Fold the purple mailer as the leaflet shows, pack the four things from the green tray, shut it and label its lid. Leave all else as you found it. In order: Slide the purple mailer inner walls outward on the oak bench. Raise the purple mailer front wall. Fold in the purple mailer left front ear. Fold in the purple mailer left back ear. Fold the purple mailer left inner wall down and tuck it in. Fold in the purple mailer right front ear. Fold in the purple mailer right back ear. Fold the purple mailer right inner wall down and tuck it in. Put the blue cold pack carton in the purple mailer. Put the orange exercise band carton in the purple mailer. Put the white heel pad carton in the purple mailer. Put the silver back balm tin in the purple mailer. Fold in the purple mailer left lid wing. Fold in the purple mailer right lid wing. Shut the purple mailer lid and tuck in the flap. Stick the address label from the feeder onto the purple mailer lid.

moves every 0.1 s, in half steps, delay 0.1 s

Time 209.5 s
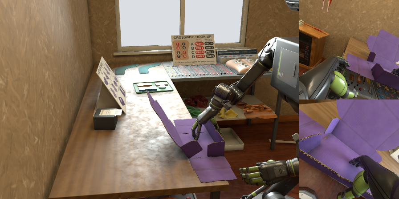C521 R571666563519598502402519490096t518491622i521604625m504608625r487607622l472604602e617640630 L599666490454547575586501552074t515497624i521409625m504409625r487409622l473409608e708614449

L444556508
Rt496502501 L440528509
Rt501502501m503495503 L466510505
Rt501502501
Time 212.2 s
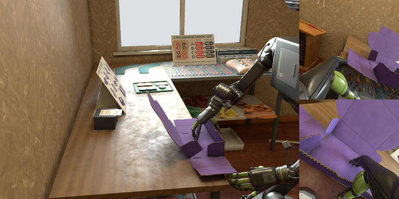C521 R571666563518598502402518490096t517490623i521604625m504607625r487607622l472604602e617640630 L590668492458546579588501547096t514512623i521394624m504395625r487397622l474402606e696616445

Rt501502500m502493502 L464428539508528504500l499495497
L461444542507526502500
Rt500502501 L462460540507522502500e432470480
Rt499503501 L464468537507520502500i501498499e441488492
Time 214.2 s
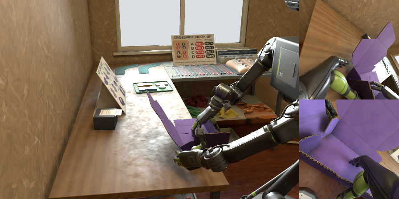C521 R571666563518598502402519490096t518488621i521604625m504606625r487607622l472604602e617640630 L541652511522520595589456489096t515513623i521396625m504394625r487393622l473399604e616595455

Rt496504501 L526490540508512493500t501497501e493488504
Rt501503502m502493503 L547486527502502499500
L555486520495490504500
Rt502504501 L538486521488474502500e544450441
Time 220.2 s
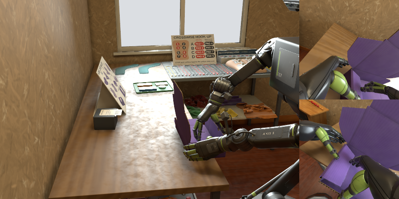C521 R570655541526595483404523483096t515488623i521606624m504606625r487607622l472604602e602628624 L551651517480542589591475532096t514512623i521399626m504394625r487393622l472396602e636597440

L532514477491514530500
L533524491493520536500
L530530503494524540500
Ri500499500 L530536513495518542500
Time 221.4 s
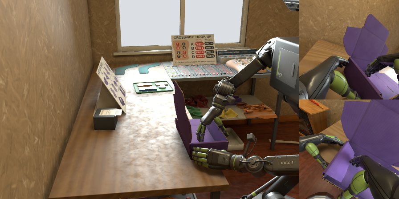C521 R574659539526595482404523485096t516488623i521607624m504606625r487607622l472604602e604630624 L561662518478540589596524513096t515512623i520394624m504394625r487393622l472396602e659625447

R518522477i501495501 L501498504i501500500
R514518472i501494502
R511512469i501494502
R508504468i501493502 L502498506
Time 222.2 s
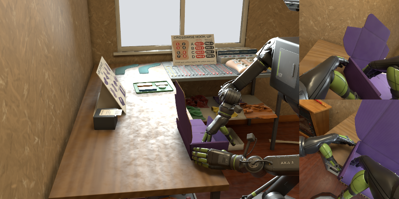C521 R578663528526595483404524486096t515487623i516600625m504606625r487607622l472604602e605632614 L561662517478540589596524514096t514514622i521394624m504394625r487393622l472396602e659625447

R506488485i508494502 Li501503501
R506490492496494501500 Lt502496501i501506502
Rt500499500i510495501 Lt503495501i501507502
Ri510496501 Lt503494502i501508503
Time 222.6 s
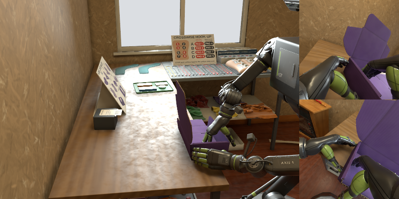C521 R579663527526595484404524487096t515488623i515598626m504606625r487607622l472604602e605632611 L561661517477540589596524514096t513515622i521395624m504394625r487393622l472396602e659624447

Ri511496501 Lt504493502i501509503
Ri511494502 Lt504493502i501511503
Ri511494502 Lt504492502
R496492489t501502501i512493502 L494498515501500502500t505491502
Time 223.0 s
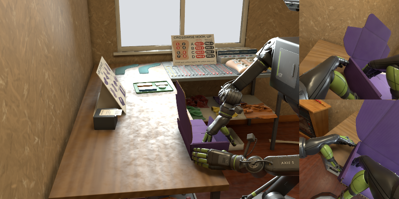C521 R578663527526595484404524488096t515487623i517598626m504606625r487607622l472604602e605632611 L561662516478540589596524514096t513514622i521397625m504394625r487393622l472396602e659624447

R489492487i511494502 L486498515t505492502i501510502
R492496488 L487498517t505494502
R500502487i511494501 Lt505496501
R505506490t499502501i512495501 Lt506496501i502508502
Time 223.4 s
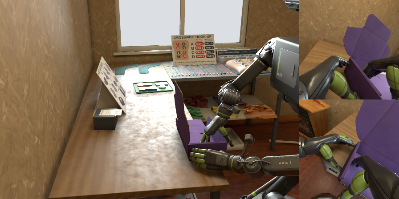C521 R576663527526595484404524488096t517487623i518598626m504606625r487607622l472604602e605631611 L559662516477540589596524514096t513513622i520400625m504394625r487393622l472396602e657624447

R507510489t498503501 Li502509502
R507514489i512495501 Lt507496501
R507518489i513495501 Lt508496501
Rt497505501
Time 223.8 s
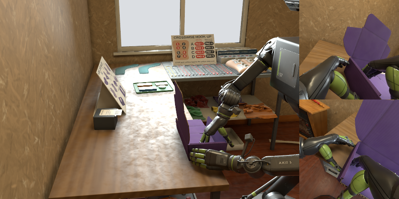C521 R576664527524596483403522488096t516485622i518597626m504606625r487607622l472604602e605631611 L559662516477540589596524514096t512512622i520400626m504394625r487393622l472396602e657624447

Rt497506502i514496501 Lt509497501i503509502
R509514489t497506502i514496501 Lt510497501
Rt498506502i514496501
Ri515495501
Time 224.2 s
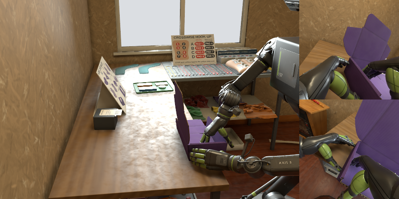C521 R576665527523596483403522489096t515484622i519597626m504606625r487607622l472604602e605632611 L559662516477540589596525514096t513512622i520400626m504394625r487393622l472396602e657624447

Rt498509503i515493502 Lt510496501
Ri515493501 Lt511496501
Rt498509503i515494501
Rt498510503i516496500
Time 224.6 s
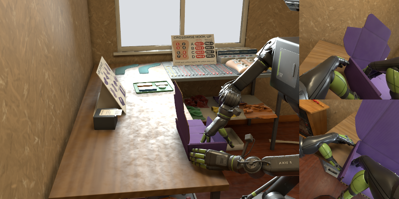C521 R576665527524596484403522489096t515485622i519596627m504606625r487607622l472604602e605632611 L559662516477540588596525514096t513512622i521400626m504394625r487393622l472396602e657624447

Ri516498500 Lt512497500i503509502
Rt498512503i517500499
Rt499512504i518501499
Ri518503498 Lt509497501
Ri519505498
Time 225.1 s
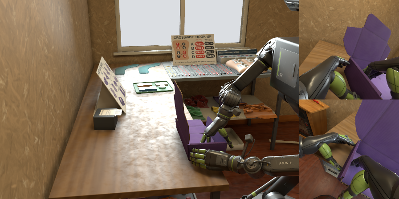C521 R576665527524596484403522489096t515490623i519597627m504606625r487607622l472604602e605632611 L559662516476540588596525514096t515512622i521400626m504394625r487393622l472396602e657625447

Ri519506497 Lt503496501
Rt498506502i520507497 Lt504496501
Rt498504501i520507496 Lt502496501
Rt498504501i520508496
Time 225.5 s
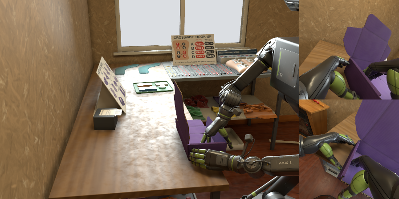C521 R576665527524596483403522489096t515491624i520599626m504606625r487607622l472604602e606632611 L559662516476540588596525515096t513512622i520400626m504394625r487393622l472396602e657624447

Rt499504501i520508496 Lt506497501
Rt499502501i521508496 Lt505497501
Rt499502500i521509495 Lt506497501
Rt499501500i521509495 Lt505497501
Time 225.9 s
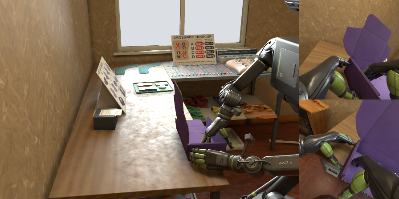C521 R577665527524596483403522489096t515490624i520602625m504606625r487607622l472604602e606632611 L559661515476540588596524515096t512511622i520400626m504394625r487393622l472396602e657624447

Ri521509495 Lt507498501
hold
Ri521509495m499500500 Lt504498501
Rt500503501 Lt506498501
Ri521510494 Lt507498500i504508502
hold
R501506489t499501500i521510494
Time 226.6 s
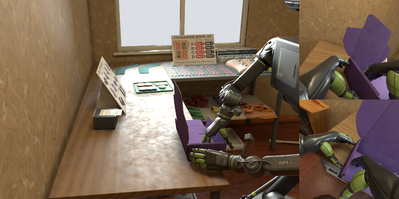C521 R577665527524596483403522488096t514490623i520604625m504606625r487607622l472604602e606632611 L559661515477540588596524514096t512510622i520400626m504394625r487393622l472396602e657624447

R502500493t501500500i521511494m499500501e493494504 Lt507499501
R504492499496494495500t501498500
R501486502495496497500t501497500i521511494m498500501
R497482499495496497500i518510494 Li503507501
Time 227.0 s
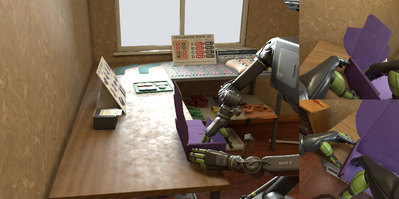C521 R577665527525596484403523489096t515490624i523606624m506607625r487607622l472604602e605632612 L558662515476540589596524514096t512510622i522400626m504394625r487393622l472396602e657624447

R492480494i517508494m498500500 Lt506499500
R486480490t500499500i514507496m499500500 Li501507501
R489484480t500499500i512507496m501500500 Lt500499500i500507502
R496486470i510506497 Lt503500500i500508502
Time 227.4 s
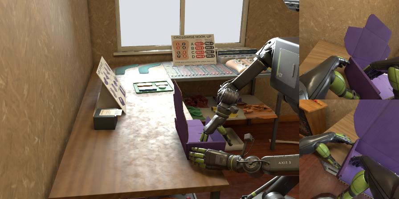C521 R575663529526595483404525491096t515488623i527608623m503607626r487607622l472604602e604631612 L558661516477540589596525514096t514509623i523400626m504394625r487393622l472396602e657624447

R501486464i510506496 Lt506501500i500508502
R503488465i512505497 Lt505501500
R505492471i513503498 Lt506501500i501509502
R505498477i514499501 Lt501500500
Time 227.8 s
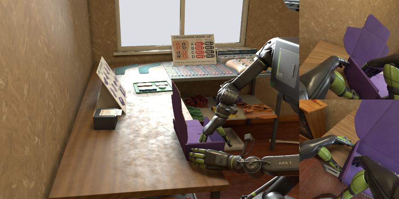C521 R574663525526595484404525492096t515488623i520608622m504607626r487607622l472604602e604630608 L558661515476540588596525515096t513508623i521399626m504394625r487393622l472396602e657624447

R505502482i515496502 Lt506501500
R505504484i516496501 Li503509502
R508508485i516496501
R508512485i516496501 Li504509502
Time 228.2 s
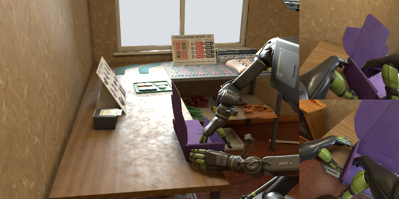C521 R573664524525596483403524493096t515487623i519606624m504607626r487607622l472604602e604630608 L558661515476540588596525515096t511508623i519399625m504394625r487393622l472396602e657624447

Ri516495501
R510510484i516493502 Li505509502
Rt500503501i516492502
R510508484i517491502 Li505510502
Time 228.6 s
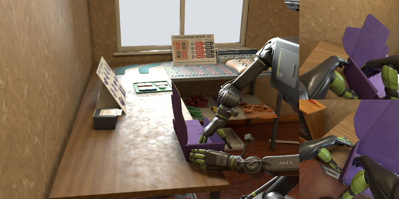C521 R573664524523596483403522493096t515485622i519605624m504607626r487607622l472604602e604630608 L558662515476540588596525515096t511508623i519399625m504394625r487393622l472396602e657624447

Rt500504501i517490502
Ri517489503 Li505510503
Rt499504501i517487503 Li505510503
Ri517487503 Li506510502
R512510486t499503501i517487502
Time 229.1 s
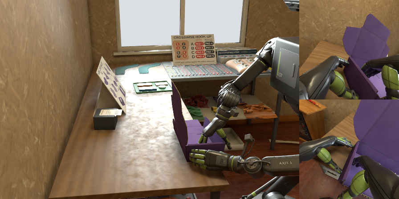C521 R573664524522596483403521493096t515487623i519603625m504607626r487607622l472604602e604630608 L558662515476540588596524515096t511508623i520399626m504394625r487393622l472396602e657624447

R513512487 Lt507501500i506509502
R511514488i516486502
R511514490i516486503 Li505510502
R512514492t499505501i516486503
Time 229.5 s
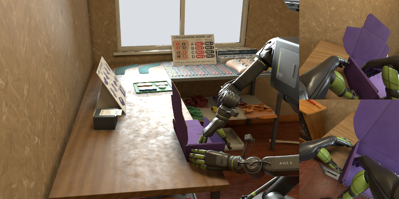C521 R573665524522596482403521492096t515487622i523600625m504607626r487607622l472604602e604631608 L558662515476540588596524515096t512509623i522400626m504394625r487393622l472396602e657625447

R511510494t499505501i512491502
R511510494 Lt505499500
R511510494i511492501m498501500 Lt506499500i503509502
R510510497m497502499
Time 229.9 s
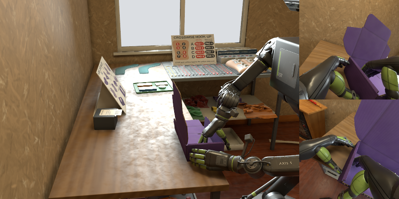C521 R573665525522596482403521491096t515490623i524598627m506605625r487607622l472604602e605631609 L558662515475540588596524516096t512510622i522400626m504394625r487393622l472396602e658625447

R510510499t499502500i510493500 Lt505499501
Ri509494501m496502500 Lt506499501i503508502
Ri507494501 Lt502498501
Ri508494501m496502501 Lt506498500
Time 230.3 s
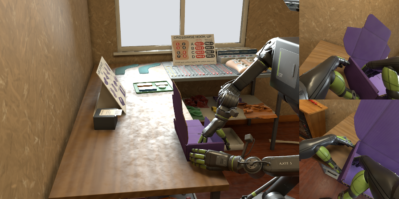C521 R573665526522596482403521491095t515491623i525598626m505606625r487607622l472604602e605631610 L558662515475540588596524516096t513510622i522401626m504394625r487393622l472396602e658625448

R509508495 Lt505499500i502508501
Ri507495501m496502501 Lt506499500
Lt506499501i502507502
Ri506496501m495502501 Li502508502
Ri506496500
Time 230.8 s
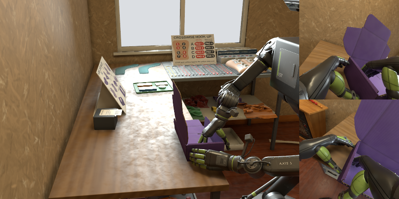C521 R573665526522596482403521490095t515492623i524598627m505606625r487607622l472604602e605631610 L558662515475540588596525516096t512510622i521401626m504394625r487393622l472396602e658625448

R508506499i506497500 Lt501498500i502507501
R509502508i505498500 Lt505498500i502506501
R506494513t501501500 Lt504498500
R504488513i504497501m497502500 Lt506498501
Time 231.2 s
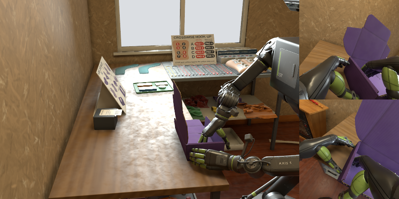C521 R573665526523596483403521489095t515492623i523598626m503606625r487607622l472604602e605631611 L559662516476540589596525515096t512510622i521401626m504394625r487393622l472396602e657625448

R502482508 Lt503499501
R503476501t500501501 Lt504499501
R503474495m501500500 Lt502498501i500504501
R502478487t500498500i502500500m502499500 Lt500498500i499503501
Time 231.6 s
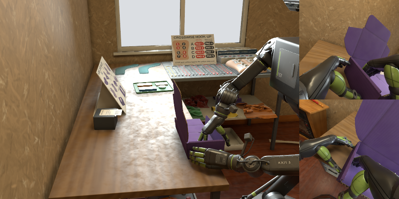C521 R574663529526595483404524488095t515492623i524596627m501608626r487607622l472604602e604631613 L559661518477539589596525514096t518510622i523404627m504394625r487393622l472396602e657625448

R502482480m503499500
R503486476t500498499i502501499 Lt497498500i498501500
R503490478t500498500i503502500e493490485 Lt501499501i499500500
R503496484t500497500i504502500 Li499499499
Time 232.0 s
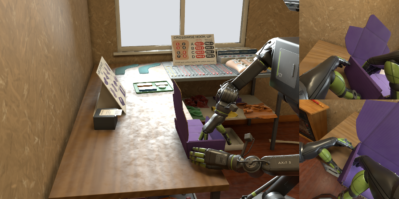C521 R574661526526595483404525489096t515490623i520597626m503607625r487607622l472604602e603630610 L559661517477539589596525514096t517510622i521404627m504394625r487393622l472396602e657625448

R503498489 Lt502499500
R504502492i506501499m500499500 Lt501499500i501499499
R504504492i507503499 Lt504499500i501499500
R504506494t500502501i508505499 Lt503500500i502500500
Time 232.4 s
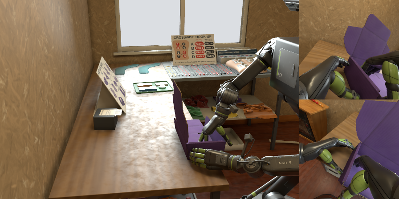C521 R574662525526595483404525489096t515486622i518598627m504607625r487607622l472604602e603629609 L559662516477540589596525514096t514509623i519403626m504394625r487393622l472396602e657625447

R504508494t499503501i508507498 Lt505500500
R504510494i509508497 Lt503500500
R503510495i509508497 Lt506500500i503502501
R503508495t499503501i510509497 Lt502500500i504503501
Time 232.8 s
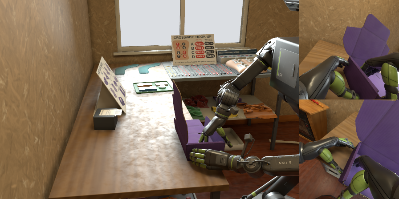C521 R574663525525595482403524489096t516487623i519599626m504606625r487607622l472604602e604630610 L559662516477540589596524514096t513508623i519401625m504394625r487393622l472396602e657625448

Ri510510497 Lt506500500i504504501
Ri511510496 Lt504500500i504505501
Rt499503501 Lt506500500
Rt499503501i511507497 Li503506502
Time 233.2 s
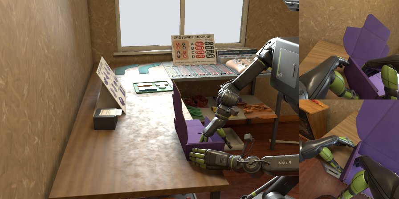C521 R574664525525595483403524490096t515487623i520604625m504606625r487607622l472604602e604630610 L559662516477540589596524514096t513508623i520401626m504394625r487393622l472396602e657625448

Li503507502
Ri510504499 Lt506501500
R503498495i510503499 L506496517
R504496501i510501499
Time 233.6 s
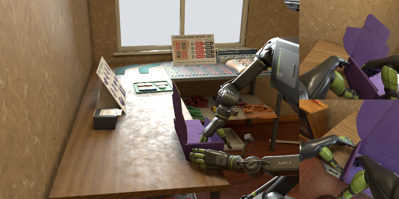C521 R574665525525595483403524490096t515488623i521606624m504606625r487607622l472604602e604630610 L558662516476540589596524514095t513508623i521401626m504394625r487393622l472396602e657625448

R506494506i510500500
R507492508i509498501 Lt505501500
R506490511t499501500i507496501
R504490511i506495501 Lt499500500
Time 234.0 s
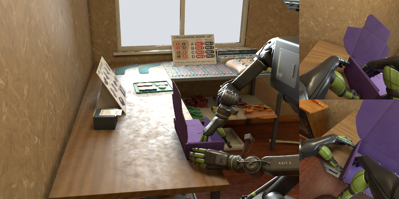C521 R575664527525595483403524489096t515489623i523606624m504606625r487607622l472604602e604631612 L559662517476540589596525515096t515509623i522402626m504394625r487393622l472396602e657625448

R504492511t499500500i504494502 Lt502500500
R504492511t499499500i503494502 Li500504501
R502490512i503493502 Lt502499500i499502500
R501492510i502494502 Lt501500501
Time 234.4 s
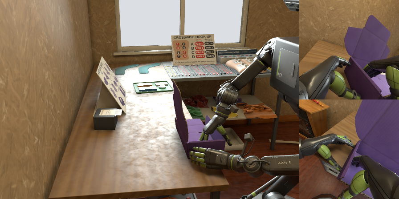C521 R575663529526595482404524488096t514488623i526602625m504606625r487607622l472604602e604631614 L559661518477539589596525514096t517510622i523405627m504394625r487393622l472396602e657625448

Ri500495501 Lt498502501i499500500
Rt501500500i498497501 Li499499500
Ri498499500 Lt499503500
Ri498501500 Lt499502499i499498499
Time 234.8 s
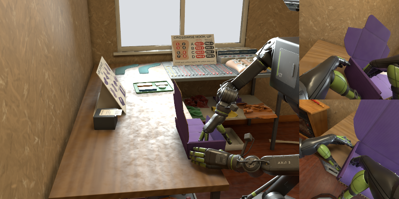C521 R575663530526595482404524487096t514488623i526596627m504606625r487607622l472604602e604631615 L559662518477539589596525514096t516511623i521406627m504394625r487393622l472396602e657625448

Ri498502499
R503496501i498502499
R505496503i497502499 Li500493499
Li500494499
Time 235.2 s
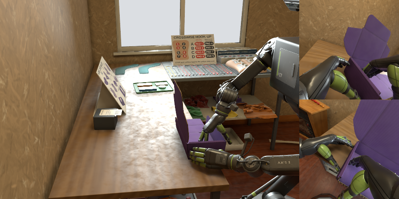C521 R575662530526595482404524487096t515488623i523597626m504606625r487607622l472604602e604631615 L559662518477539589596525514096t515513622i520404626m504394625r487393622l472396602e657625448

Ri498500500 Li501493498
R501498502
Lt501499500i500497499
Ri501500500
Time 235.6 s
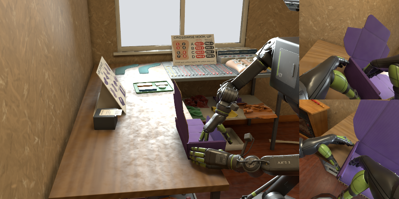C521 R576662531526595482404524487096t515488623i519598626m504606625r487607622l472604602e604631615 L559662518477539589596525514096t515513622i521395624m504394625r487393622l472396602e657625448

hold
Ri502500500
Lt501499500
Lt501500499
Lt501502499
Ri501500500 Lt500503499
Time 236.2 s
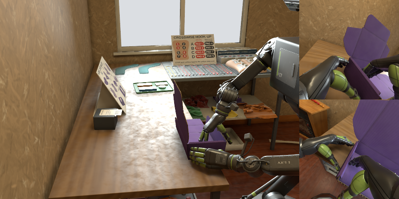C521 R575662531526595482404524487096t515488623i520597626m504606625r487607622l472604602e604631615 L559662518477539589596525514096t515512622i521394624m504394625r487393622l472396602e657625448

Lt500504499
Ri501500500
Ri501500500
hold
